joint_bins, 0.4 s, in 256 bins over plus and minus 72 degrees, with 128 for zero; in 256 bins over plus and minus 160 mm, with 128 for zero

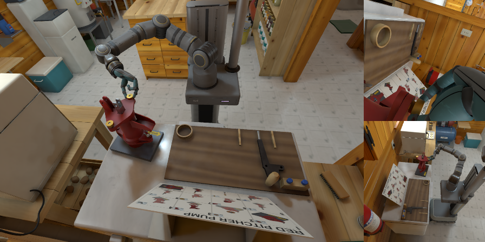R joints -61 -65 -96 86 2 83 -162, 351 -302 250, 86 12 -50, -13 99 0, 10, tips 13 24 104, 12 58 106, 5 37 61. Torso joints 581. Base. Camera 853 20 722, -62 -14 -78, -12 99 -9

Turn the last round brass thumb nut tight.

146 134 134 152 133 99 135 0 130 136 123 130 121 123 128 128 126 128 128 128 128
